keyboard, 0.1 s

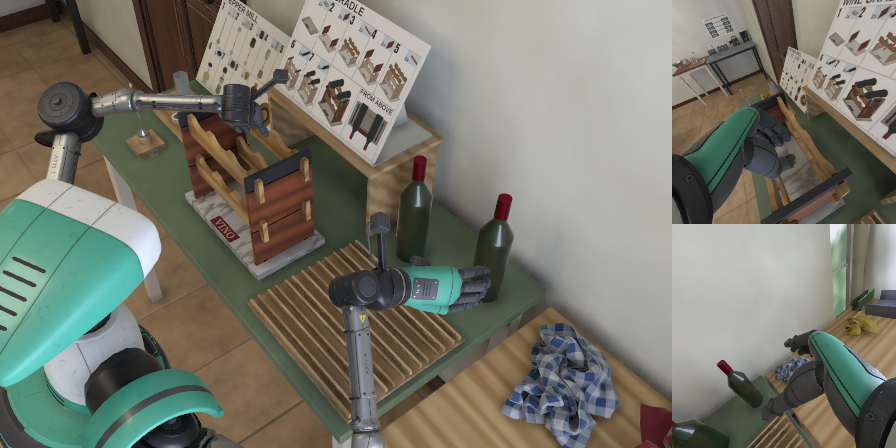R 186 860 749, 33 57 76, 94 -9 -34, 96, tips 15 -12 123, 21 106 124, 4 106 125, -13 107 122, -28 104 102. L -167 892 1181, 31 91 27, 50 8 -86, 20, tips 15 -29 124, 21 -65 126, 4 -64 125, -13 -65 122, -27 -67 110. Base. Camera 2087, 0 71 70, 100 0 0

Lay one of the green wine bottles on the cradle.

R> a1 f3 s1 i1 e1 j1
